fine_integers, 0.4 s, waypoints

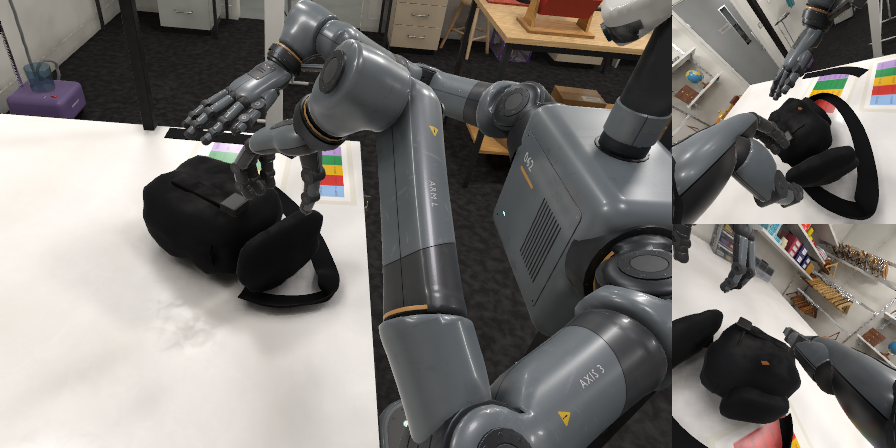R 575 -172 156, 14 15 -98, 75 62 20, 27, tips 58 103 74, 33 140 101, 6 153 101, -22 144 97. L 496 30 203, 1 1 -100, -82 57 0, 55, tips 17 -10 124, 27 -82 125, 6 -83 125, -16 -83 121. Camera 457 556 598, -5 -76 -65, -100 -1 9
57493,-17236,15624,13009,27723,3019,2666,5767,10299,7403,3290,13951,10063,560,15279,10104,-2187,14416,9668,49568,3044,20321,-14500,27728,60,5549,1679,-1050,12395,2676,-8208,12484,560,-8289,12467,-1585,-8333,12109

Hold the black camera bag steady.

58300,-15355,12408,10072,28653,3802,2620,5824,10364,7420,3361,14226,9703,560,15277,10149,-2156,14351,9740,47257,-3420,17442,-12119,28919,-40,5612,1626,-1022,12396,2668,-8326,12483,560,-8337,12460,-1628,-8309,12108
